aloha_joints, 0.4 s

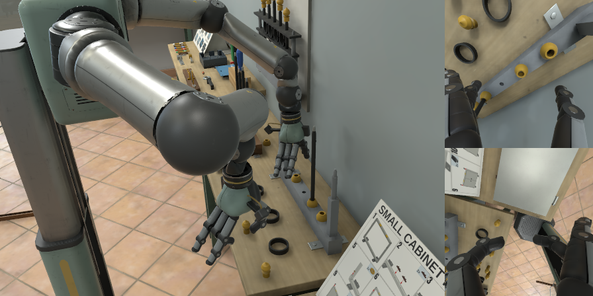R joints 81 69 -107 136 -73 -21 -48, 316 -296 999, 0 0 -100, -93 -37 0, 44, tips 0 -32 129, 23 96 135, 0 30 131, -23 102 129. L joints 78 21 -113 71 -52 0 6, 592 116 897, 7 -14 -99, 71 70 -5, 126, tips 0 75 145, 23 -100 132, 0 -73 146, -23 -102 129. Torso joints 910. Base. Camera 178 -1009 1618, 14 87 -48, 98 -20 -8
[1.361, 0.370, -1.970, 1.235, -0.909, -0.003, 0.107, 1.00, 0.000, 0.075, 0.145, 0.023, -0.100, 0.132, 0.000, -0.073, 0.146, -0.023, -0.102, 0.129, 1.410, 1.207, -1.876, 2.368, -1.279, -0.362, -0.836, 0.35, 0.000, -0.032, 0.129, 0.023, 0.096, 0.135, 0.000, 0.030, 0.131, -0.023, 0.102, 0.129, 0.910, 0.000, 0.000, 0.000]

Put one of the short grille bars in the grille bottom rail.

[1.397, 0.464, -1.963, 1.397, -0.940, -0.052, 0.136, 0.86, 0.000, 0.062, 0.145, 0.023, -0.103, 0.128, 0.000, -0.061, 0.147, -0.023, -0.102, 0.130, 1.410, 1.207, -1.876, 2.369, -1.279, -0.363, -0.835, 0.35, 0.000, -0.032, 0.129, 0.023, 0.100, 0.131, 0.000, 0.030, 0.131, -0.023, 0.102, 0.130, 0.910, 0.000, 0.000, 0.000]
